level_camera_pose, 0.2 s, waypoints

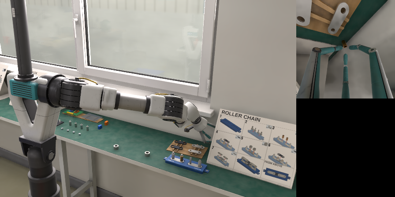R 379 837 1565, 54 76 36, 27 -56 78, 27, tips 0 -19 199, 17 10 199, -17 10 199. Base. Camera 893, 0 35 94, 100 -1 0
R595709641554576536527444578027t500500500i500500500m500500500 B500500500

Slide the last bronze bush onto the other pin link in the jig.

R595709641554576536527443578026m500499500
